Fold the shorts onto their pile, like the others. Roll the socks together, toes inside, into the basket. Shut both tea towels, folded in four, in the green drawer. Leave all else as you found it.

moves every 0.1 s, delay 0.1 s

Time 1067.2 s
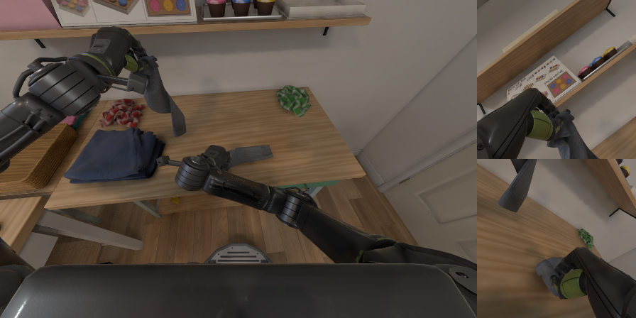C554 R479624328504599517526483595000t518547621i516562626m503556626r487551622l472553609e540611283 L437549363504564576496576436000t518456622i517440627m503446625r487452622l473450609e375562268 E500554

hold
hold
hold
hold
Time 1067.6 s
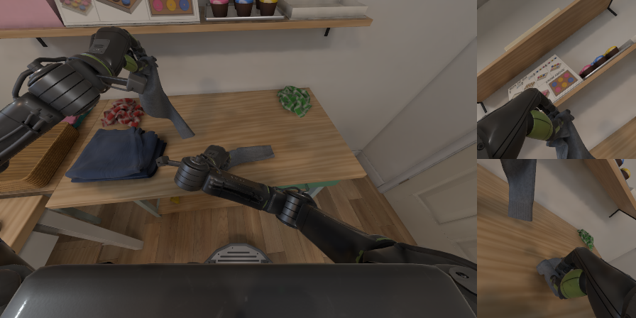C554 R480624328505598517526483595000t518547621i516562626m503556626r487551622l472553609e541611284 L438550363505564576496576436000t518456622i517440627m503446625r487452622l473450609e376562268 E500554

hold
hold
hold
hold
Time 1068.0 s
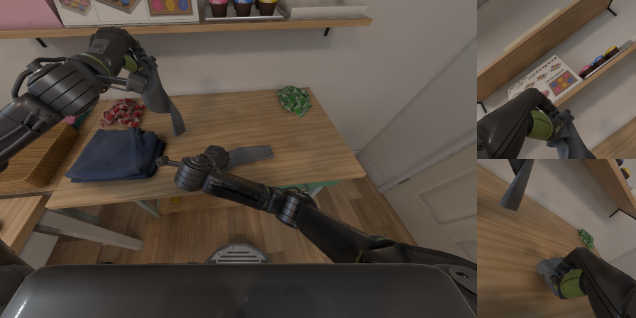C554 R480624328505598517526483595000t518547621i516562626m503556626r487551622l472553609e541611284 L438550363505564576496577436000t518456622i517440627m503446625r487452622l473450609e376562268 E500554

hold
hold
hold
hold
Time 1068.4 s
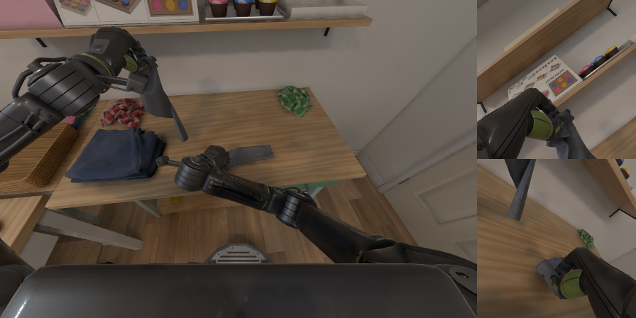C554 R480624328504598517526483595000t518547621i516562626m503556626r487551622l472553609e541611284 L438550363505564576496576436000t518456622i517440627m503446625r487452622l473450609e376562268 E500554

hold
hold
hold
hold
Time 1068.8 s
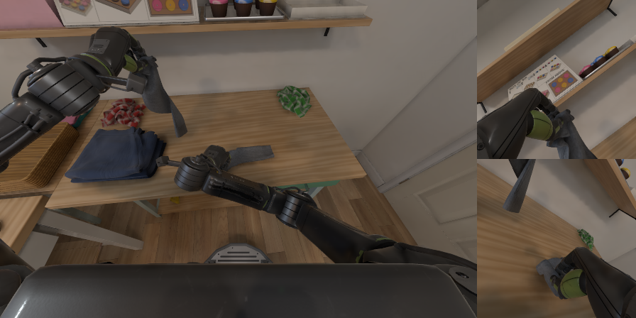C554 R480624328505598517526483595000t518547621i516562626m503556626r487551622l472553609e541611284 L438550363505564576496576436000t518456622i517440627m503446625r487452622l473450609e376562268 E500554

hold
hold
hold
hold
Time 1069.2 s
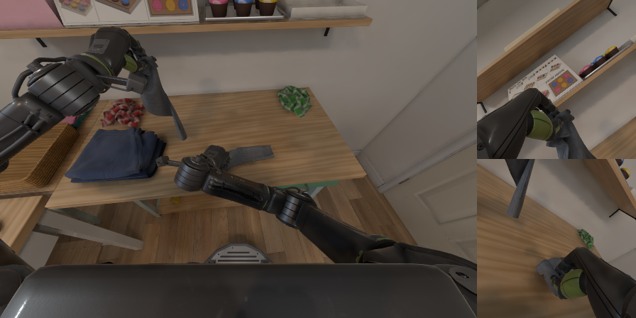C554 R480624328504598517526483595000t518547621i516562626m503556626r487551622l472553609e541611284 L438550363505564576496576436000t518456622i517440627m503446625r487452622l473450609e376562268 E500554

hold
hold
hold
hold
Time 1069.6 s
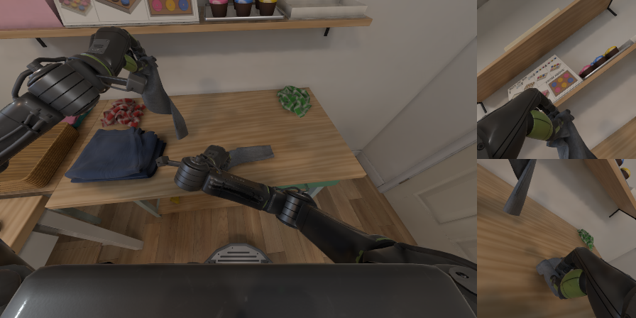C554 R480624328504598517526483595000t518547621i516562626m503556626r487551622l472553609e541611284 L438550363505564576496576436000t518456622i517440627m503446625r487452622l473450609e376562268 E500554

hold
hold
hold
hold
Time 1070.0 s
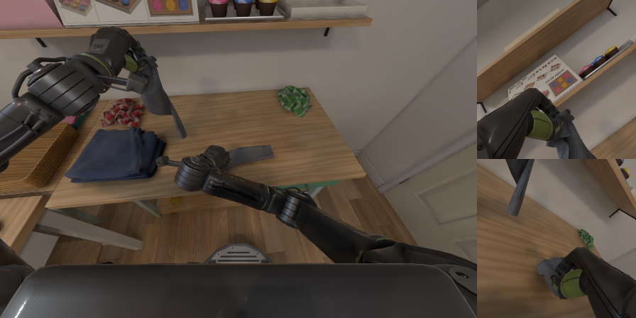C554 R480624328504598517526483595000t518547621i516562626m503556626r487551622l472553609e541611284 L438550363505564576496576436000t518456622i517440627m503446625r487452622l473450609e376562268 E500554

hold
hold
hold
hold
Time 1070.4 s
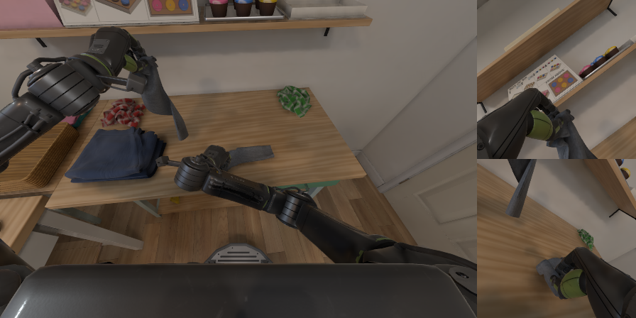C554 R480624328504598517526483595000t518547621i516562626m503556626r487551622l472553609e541611284 L438550363505564576496576436000t518456622i517440627m503446625r487452622l473450609e376562268 E500554

hold
hold
hold
hold
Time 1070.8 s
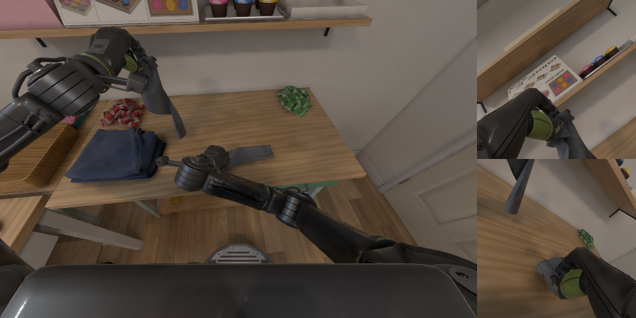C554 R480624328504598517526483595000t518547621i516562626m503556626r487551622l472553609e541611284 L438550363505564576496576436000t518456622i517440627m503446625r487452622l473450609e376562268 E500554

hold
hold
hold
hold
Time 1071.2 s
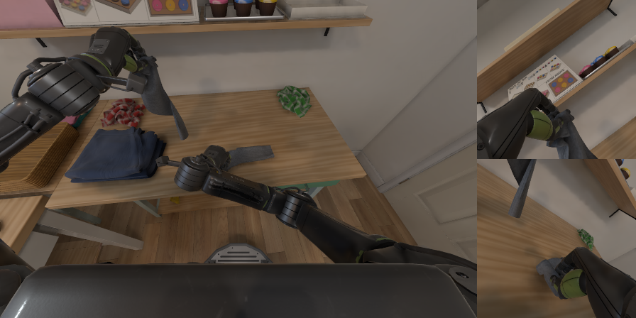C554 R480624328504598517526483595000t518547621i516562626m503556626r487551622l472553609e541611284 L438550363505564576496576436000t518456622i517440627m503446625r487452622l473450609e376562268 E500554

hold
hold
hold
hold
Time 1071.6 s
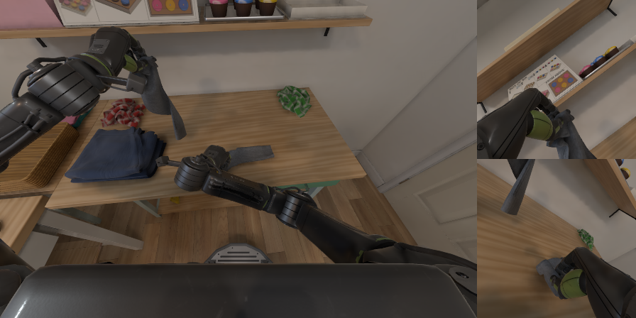C554 R480624328504598517526483595000t518547621i516562626m503556626r487551622l472553609e541611284 L438550363505564576496576436000t518456622i517440627m503446625r487452622l473450609e376562268 E500554

hold
hold
hold
hold
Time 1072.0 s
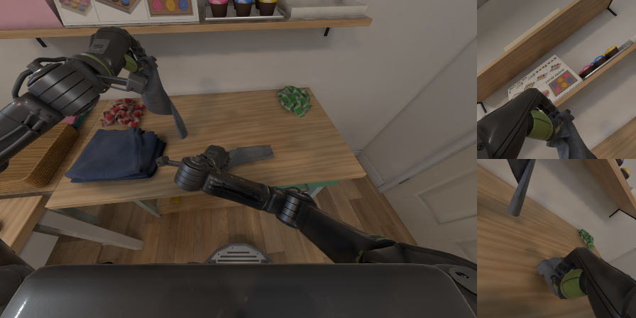C554 R480624328504598517526483595000t518547621i516562626m503556626r487551622l472553609e541611284 L438550363505564576496576436000t518456622i517440627m503446625r487452622l473450609e376562268 E500554

hold
hold
hold
hold
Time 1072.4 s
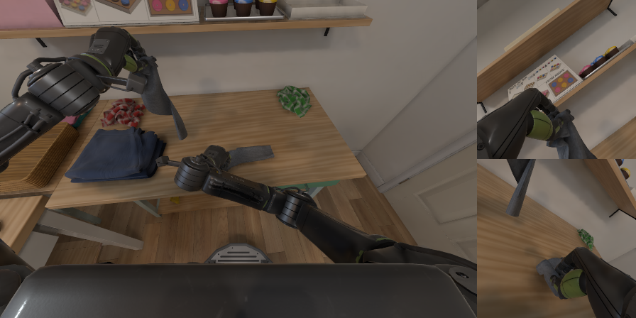C554 R480624328504598517526483595000t518547621i516562626m503556626r487551622l472553609e541611284 L438550363505564576496576436000t518456622i517440627m503446625r487452622l473450609e376562268 E500554

hold
hold
hold
hold
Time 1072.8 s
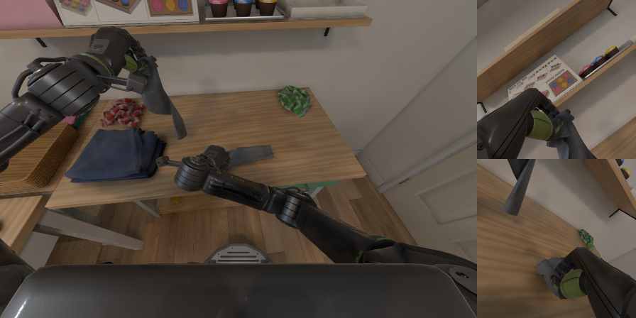C554 R480624328504598517526483595000t518547621i516562626m503556626r487551622l472553609e541611284 L438550363505564576496576436000t518456622i517440627m503446625r487452622l473450609e376562268 E500554

hold
hold
hold
hold
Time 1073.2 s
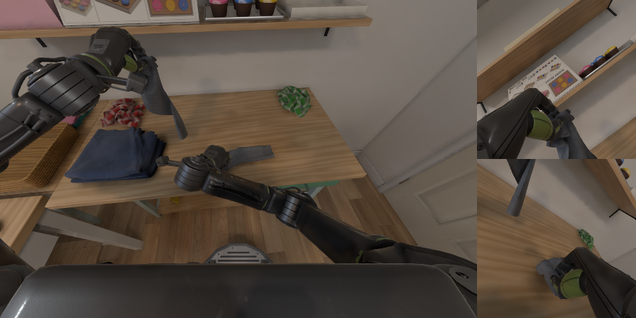C554 R480624328504598517526483595000t518547621i516562626m503556626r487551622l472553609e541611284 L438550363505564576496576436000t518456622i517440627m503446625r487452622l473450609e376562268 E500554

hold
R499502499501501500500
R497506499502502500500e498497503
R496508499502503499500e498496505
R497507500502503499500e497496504
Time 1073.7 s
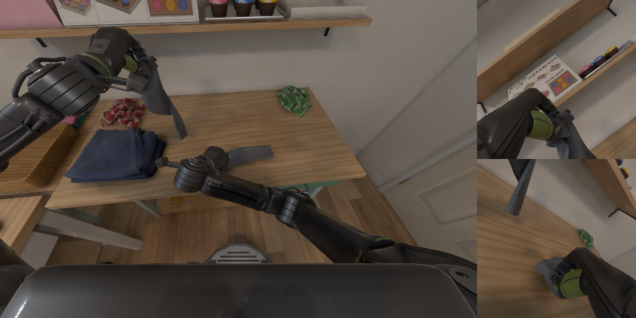C554 R479625328505598518527481594000t518547621i516562626m503556626r487551622l472553609e540611284 L438550363505564576496576436000t518456622i517440627m503446625r487452622l473450609e376562268 E500554

R496507500502502500500e497496503
R496507499502502500500e497496503
R497507499501502500500e496497502
R497506499501502500500e495497502
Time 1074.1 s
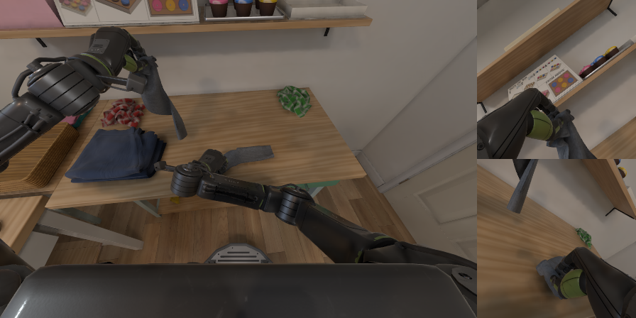C554 R477629328507598521531478593000t518547621i516562626m503556626r487551622l472553609e539609285 L438550363504564576496577436000t518456622i517440627m503446625r487452622l473450609e376562268 E500554

R496507499502503500500e495496502
R497507499502503499500e495496502
hold
hold
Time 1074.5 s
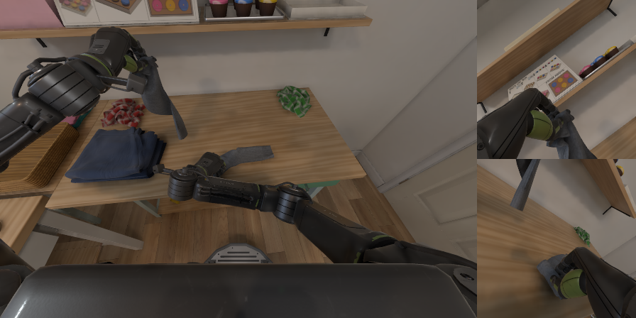C554 R475633329508597522534476591000t518547621i516562626m503556626r487551622l472553609e538608286 L438550363505564576496577436000t518456622i517440627m503446625r487452622l473450609e376562268 E500554

R501499499
hold
Rt501521489m502490495
R500498499t500509495i504487495m502499497r500508501l499507501
Rt498484503i503504499m500512500r499521501l498519502e500495506
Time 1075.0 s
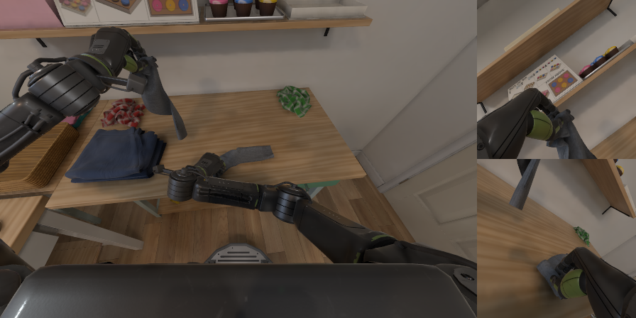C554 R475633329509597522534476591000t518547621i516562626m503556626r487551622l472553609e537608286 L438550363505564576496576436000t518456622i517440627m503446625r487452622l473450609e376562268 E500554

R501497499t496466504i503520500m500523500r500531500l500527500
Rt496463503i502521500m500520500r501522499l501521499e501494507
R501497499t498477501i502516500m501515500r501511498l501512499
Rt500492500r500504499l501507499e501494506
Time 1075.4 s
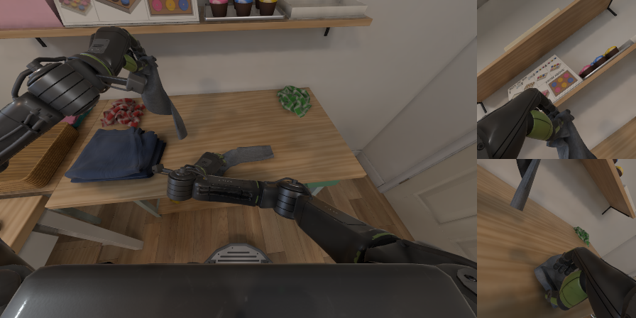C554 R475632328509597522534476591050t515514625i521580626m504578625r488581622l471580610e538606289 L438549363504564576496576436000t518456622i517440627m503446625r487452622l473450609e376562268 E500554

R500497499i500501500m500503500
Rr500501500
R501498499
R501497500
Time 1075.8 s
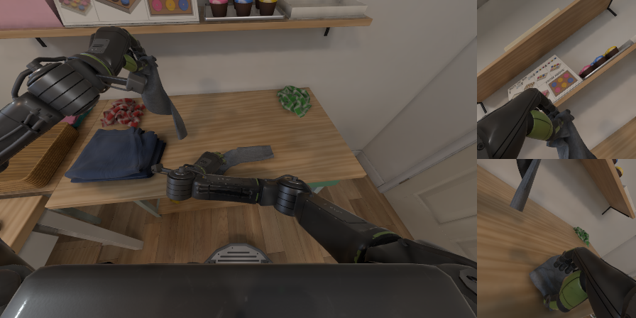C554 R475632328509597522534476591058t515510625i521583626m504583626r487583622l472586609e538604290 L438549363505564576496577436000t518456622i517440627m503446625r487452622l473450609e376562268 E500554

hold
R501497499e499503496
Re499505495
R501498498
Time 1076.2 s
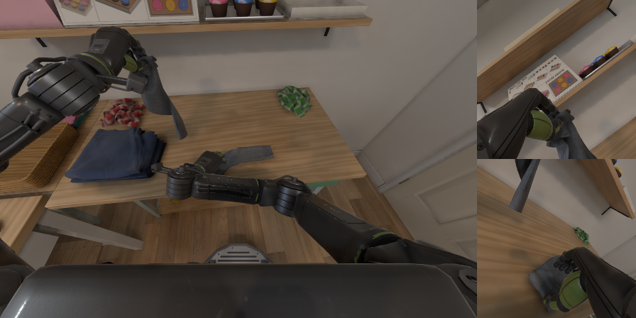C554 R475631329509597522534476591058t515510625i521583626m504583626r487583622l472586609e538604290 L438550363505564576496576436000t518456622i517440627m503446625r487452622l473450609e376562268 E500554

R501498499
R501497499e499502497
hold
hold
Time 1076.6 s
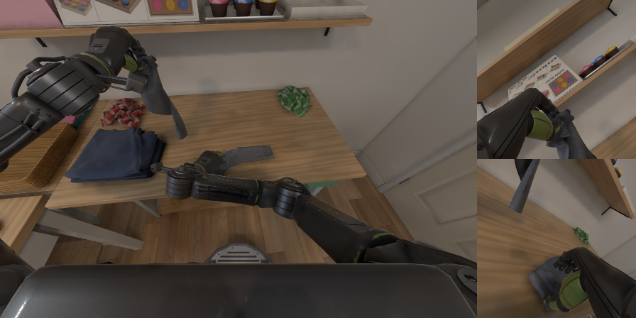C554 R475630328509597522534476591058t515510625i521583626m504583626r487583622l472586609e537605289 L438549363504564576496577436000t518456622i517440627m503446625r487452622l473450609e376562268 E500554

hold
R503489501500498501500e500505494
R505479502499496501500e499509490
R506475502498495501500e497508490
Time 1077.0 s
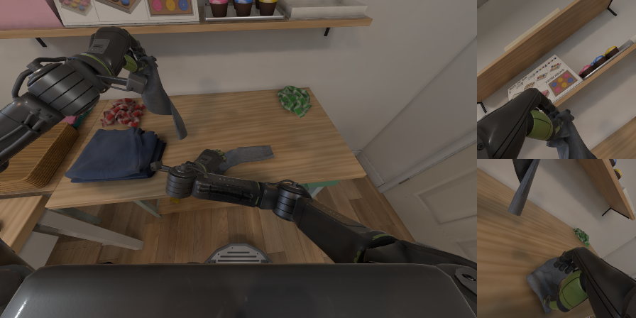C554 R476627329507597522533477592058t515510625i521583626m504583626r487583622l472586609e538607287 L438550363505564576496576436000t518456622i517440627m503446625r487452622l473450609e376562268 E500554

R509475503498494501500e500506494
R520478505500491500500e521500507
R532483507501487500500e544493518
R538485508502484500500e554492517
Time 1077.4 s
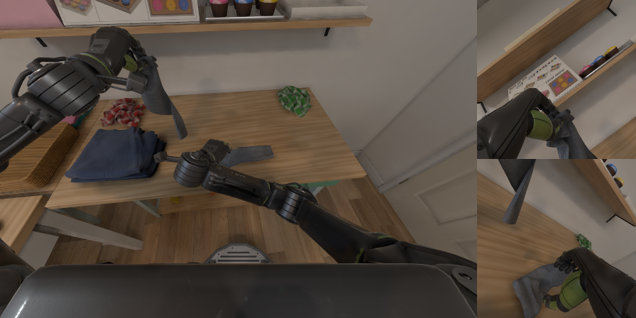C554 R484617332504598522519478596058t515510625i521583626m504583626r488583622l472586609e547608289 L438550363505564576496577436000t518456622i517440627m503446625r487452622l473450609e376562268 E500554

R539485507502484500500
R539485506502484500500
R538484506502484500500
R537485507502484500500
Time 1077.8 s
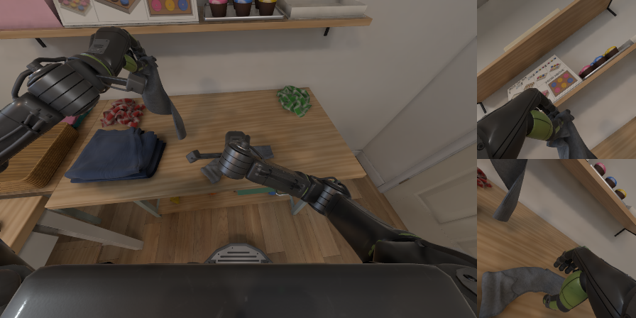C554 R498612334498597525498475597058t515510625i521583626m504583626r488583622l472586609e564607290 L437549363504564576496577436000t518456622i517440627m503446625r487452622l473450609e375562268 E500554

R538486507501484500500e555487493
R542490506501484500500e556489483
R545494504501484501500e557490474
R547497503501485501500e559485469
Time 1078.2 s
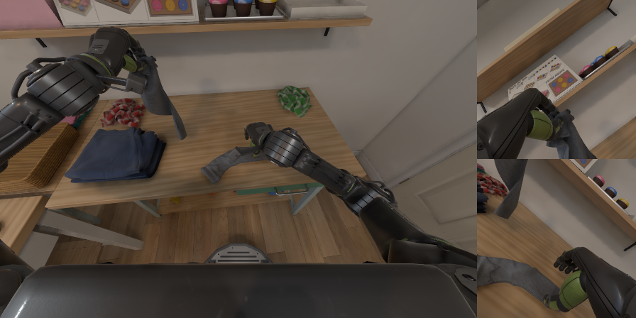C554 R514607337492596525474474593058t515510625i521583626m504583626r488583622l472586609e587602286 L437550363505564576496576436000t518456622i517440627m503446625r487452622l473450609e375562268 E500554

R547497503501485501500
R546497503501485501500
R546497503501485501500
R546497503501484501500
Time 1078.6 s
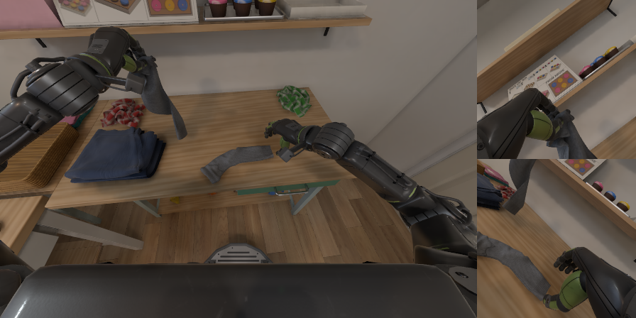C554 R534606339486596524454472584058t515510625i521583626m504583626r488583622l472586609e611593272 L437549363505564576496577436000t518456622i517440627m503446625r487452622l473450609e375562268 E500554

R546496503501484501500
R546497503501485501500
R546497503501485501500
R545496504501484501500
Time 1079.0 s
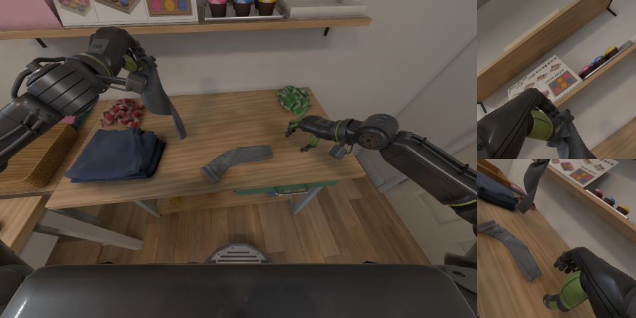C554 R553605341479595521437470572058t515510625i521583626m504583626r488583622l472586609e627577258 L437549363504564576496577436000t518456622i517440627m503446625r487452622l473450609e375562268 E500554

R545496504501484501500
R544497503500484501500
R544497502500484501500
R543496502501484502500
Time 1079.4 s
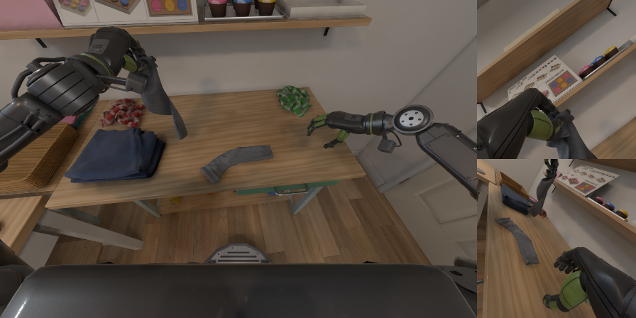C554 R573604343473595517423468555058t515510625i521583626m504583626r488583622l472586609e630571253 L437549363504564576496576436000t518456622i517440627m503446625r487452622l473450609e375562268 E500554

R544496503501484501500
R544497503501484500500
R540497503501485500500
R524498501501490500500
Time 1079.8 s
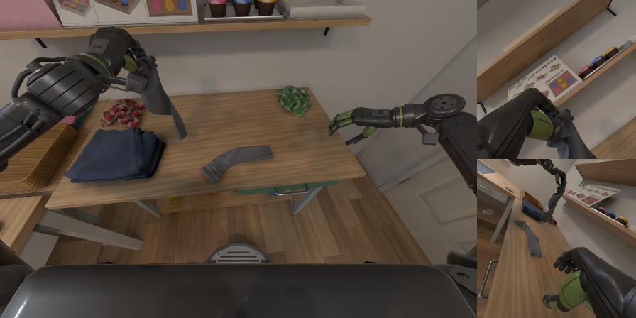C554 R592603344468594512413466535058t515510625i521583626m504583626r488583622l472586609e627575259 L437549363504564576496576436000t518456622i517440627m503446625r487452622l473450609e375562268 E500554

hold
R500499498
hold
hold
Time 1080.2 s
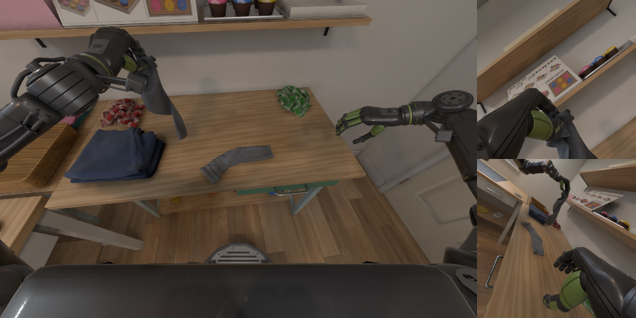C554 R597602344467594511411465530058t515510625i521583626m504583626r488583622l472586609e625575263 L437549363504564576496576436000t518456622i517440627m503446625r487452622l473450609e375562268 E500554

hold
R498499500
R497499500
hold
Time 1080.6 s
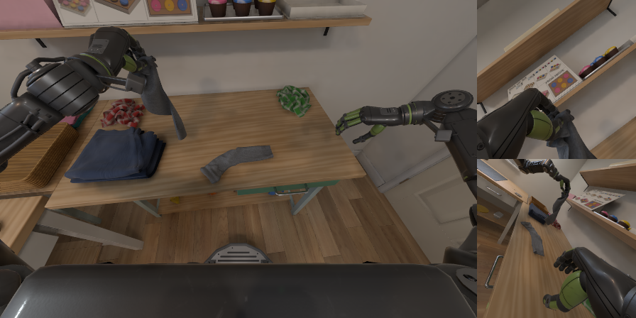C554 R596602345467594511411466530058t515510625i521583626m504583626r488583622l472586609e625575263 L437549363504564576496576436000t518456622i517440627m503446625r487452622l473450609e374562268 E500554

hold
hold
hold
hold
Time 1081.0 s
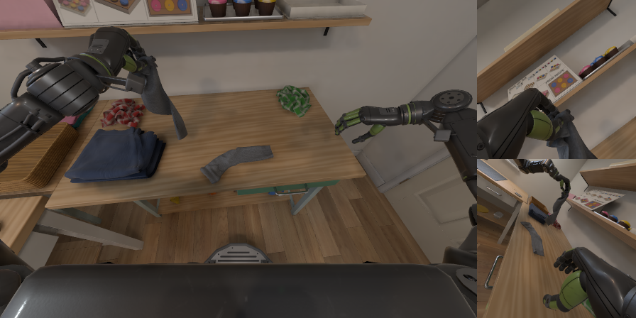C554 R596602345467594511411466530058t515510625i521583626m504583626r488583622l472586609e625575263 L437549363504564576496576436000t518456622i517440627m503446625r487452622l473450609e375562268 E500554

hold
hold
hold
L506499498500499500500
